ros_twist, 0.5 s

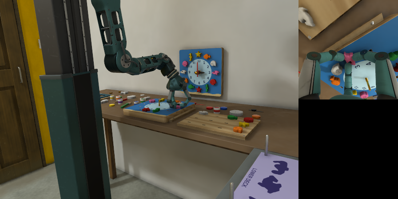R 260 289 36, 0 0 -100, -99 -15 0, 21, tips 0 -20 136, 17 10 137, -14 8 135. Base. Camera 523 -734 325, -36 90 -22, 93 36 -6

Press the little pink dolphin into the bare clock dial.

twist: {linear: {x: 0.009, y: 0.000, z: 0.021}, angular: {x: 0.00, y: 0.00, z: 0.00}}
gripper: {position: 0.023}
thumb: {thumb_x: 0.000, thumb_y: -0.026, thumb_z: 0.016}
index: {index_x: 0.037, index_y: 0.022, index_z: 0.026}
middle: {middle_x: -0.030, middle_y: 0.018, middle_z: 0.022}
cmd_vel: {linear: {x: 0.000, y: 0.000}, angular: {z: 0.000}}
